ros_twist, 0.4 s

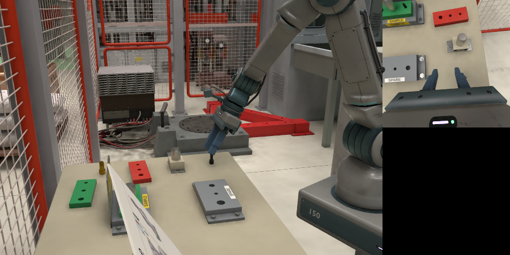R 289 -368 80, 44 -19 -88, -40 -91 -1, 42. Base. Camera 911 426 483, -54 -78 -32, -82 57 -1

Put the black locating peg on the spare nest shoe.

twist: {linear: {x: -0.077, y: -0.085, z: 0.021}, angular: {x: 0.00, y: 0.00, z: 0.00}}
gripper: {position: 0.042}
cmd_vel: {linear: {x: 0.000, y: 0.000}, angular: {z: 0.000}}
